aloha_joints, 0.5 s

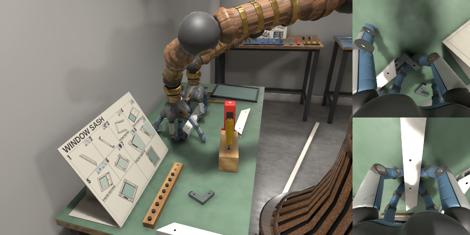R joints 8 65 -97 74 66 -78 102, 666 96 17, 0 -3 -100, 84 -54 2, 51, tips 0 -35 177, 35 3 177, 3 35 178, -35 -2 177. L joints 49 83 -123 95 80 -59 -28, 643 310 19, -3 -1 -100, -22 98 0, 13, tips 0 16 178, 119 0 176, 0 -16 178, -116 0 177. Torso joints 466. Base. Camera 83 1179 653, 48 -75 -46, -85 -52 -6
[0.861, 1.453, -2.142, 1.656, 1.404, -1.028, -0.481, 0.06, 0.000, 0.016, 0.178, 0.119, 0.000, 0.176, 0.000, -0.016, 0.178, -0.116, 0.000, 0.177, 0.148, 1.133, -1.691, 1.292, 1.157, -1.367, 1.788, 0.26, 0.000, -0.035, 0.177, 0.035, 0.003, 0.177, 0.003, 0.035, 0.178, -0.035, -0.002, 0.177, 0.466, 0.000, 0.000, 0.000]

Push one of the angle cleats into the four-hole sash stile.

[0.835, 1.444, -2.130, 1.651, 1.401, -1.039, -0.459, 0.00, 0.000, 0.003, 0.171, 0.119, 0.000, 0.176, 0.000, 0.002, 0.167, -0.115, 0.000, 0.177, 0.140, 1.136, -1.694, 1.286, 1.153, -1.373, 1.794, 0.18, 0.002, -0.024, 0.173, 0.016, -0.011, 0.169, -0.011, 0.015, 0.168, -0.019, 0.011, 0.170, 0.466, 0.000, 0.000, 0.000]
